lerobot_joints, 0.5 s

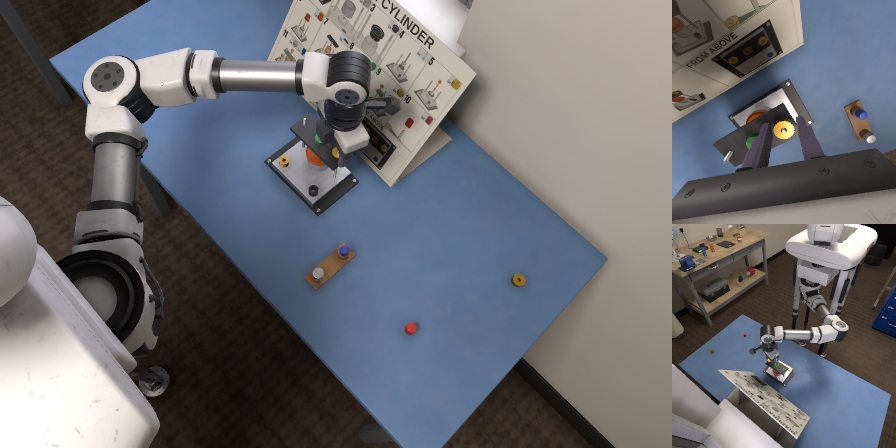R joints -57 93 80 106 84 98 149, 724 36 126, 1 -1 -100, -31 -95 0, 34. Torso joints 632. Base. Camera 304 -289 1021, 32 23 -92, 72 -69 8
{"j1.pos": -57.3, "j2.pos": 93.1, "j3.pos": 79.6, "j4.pos": 105.9, "j5.pos": 84.4, "j6.pos": 98.4, "j7.pos": 148.7, "grip.pos": 31, "t1.pos": 632.3, "forward.pos": 0.0, "left.pos": 0.0, "turn_left.pos": 0.0}

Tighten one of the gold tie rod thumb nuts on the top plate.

{"j1.pos": -57.2, "j2.pos": 93.2, "j3.pos": 79.6, "j4.pos": 105.7, "j5.pos": 84.2, "j6.pos": 98.7, "j7.pos": 151.0, "grip.pos": 29, "t1.pos": 632.3, "forward.pos": 0.0, "left.pos": 0.0, "turn_left.pos": 0.0}
